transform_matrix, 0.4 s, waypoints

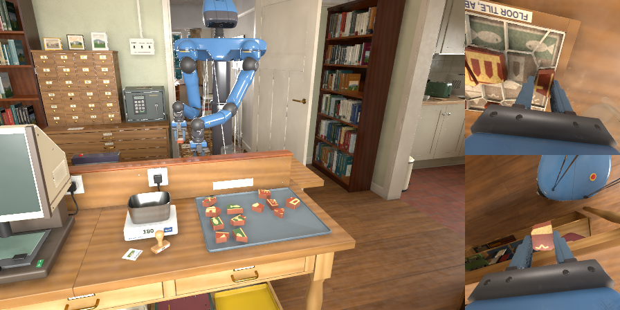R 271 -256 96, 0 0 -100, -13 99 0, 42. L 558 -79 46, 0 0 -100, -28 96 0, 34. Base. Camera 2102 198 642, -94 -5 -34, -5 100 0
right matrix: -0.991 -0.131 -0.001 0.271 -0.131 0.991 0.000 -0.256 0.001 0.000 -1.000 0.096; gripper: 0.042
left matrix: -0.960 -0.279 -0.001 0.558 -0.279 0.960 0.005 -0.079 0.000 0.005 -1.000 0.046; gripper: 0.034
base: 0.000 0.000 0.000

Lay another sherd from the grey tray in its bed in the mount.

right matrix: -0.991 -0.131 0.000 0.270 -0.131 0.991 0.000 -0.256 0.000 0.000 -1.000 0.096; gripper: 0.032
left matrix: -0.960 -0.279 0.000 0.557 -0.279 0.960 0.004 -0.079 -0.001 0.004 -1.000 0.038; gripper: 0.024
